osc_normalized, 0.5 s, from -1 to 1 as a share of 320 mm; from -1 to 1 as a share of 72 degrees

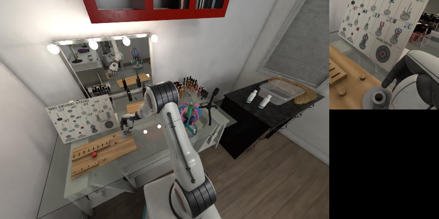R 636 253 44, -24 43 -87, 86 51 1, 30, tips 21 31 176, 22 102 178, 9 62 105, -14 57 93, -30 56 85. Base. Camera 19 129 801, 68 -25 -69, -34 -94 0

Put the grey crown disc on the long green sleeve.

[-0.006, 0.010, -0.026, -0.001, 0.002, 0.001, 0.56, 0.000, 0.000, 0.000, 0.000, 0.000, 0.000, 0.000, 0.000, 0.000, 0.000, 0.000, 0.000, 0.000, 0.000, 0.000, 0.000, 0.000, 0.000]
